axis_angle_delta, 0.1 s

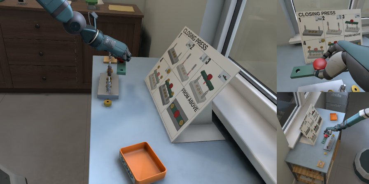R 700 -96 145, 53 40 -74, 59 -80 -1, 23, tips 14 20 124, 15 70 125, 7 45 63. Camera 287 -837 502, 49 71 -51, 85 -51 10

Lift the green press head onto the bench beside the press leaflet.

position: 3.2 -2.1 -1.1; rotation: 0.22 -0.22 -0.95 1.6; gripper: 0.7; thumb: 0.2 1.6 -0.3; index: 0.2 -1.4 -0.3; middle: 0.0 0.0 0.0
